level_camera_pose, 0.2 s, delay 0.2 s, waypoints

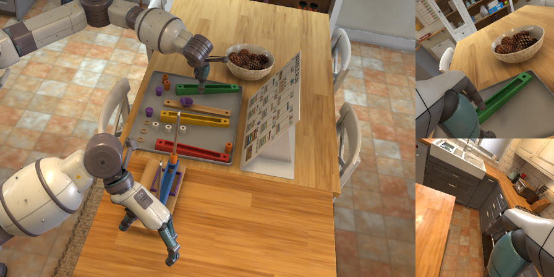R -12 1057 832, 0 100 0, 85 0 -52, 119, tips 21 -14 152, 30 130 154, 6 130 155. L 127 1265 1766, 8 100 -3, 3 -3 -100, 29, tips 21 -24 153, 22 -92 154, 9 -55 93. Base. Camera 1345, 8 65 75, 99 -12 0
R497764458500600500585500448119t500500500i500500500m500500500 L532816692508600497503497400029t500500500i500500500m500500500 B500500500

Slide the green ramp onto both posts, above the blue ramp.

R497764458500600500586500449119 L535818706500600500523500403029t500501500
